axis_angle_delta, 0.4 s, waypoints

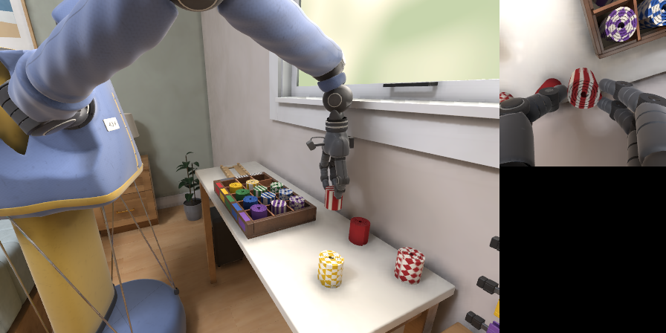R 863 -289 137, 6 2 -100, 12 99 2, 44, tips 0 -34 176, 15 33 178, -15 33 178. Base. Camera 530 -929 434, 11 94 -31, 99 -12 -3

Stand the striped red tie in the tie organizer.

position: -8.4 11.4 1.7; rotation: -0.01 0.07 -1.00 5.1; gripper: 3.0; thumb: 0.0 1.1 -0.3; index: 0.0 -1.0 -0.2; middle: 0.0 -0.9 -0.2
base: 0.0 0.0 0.0
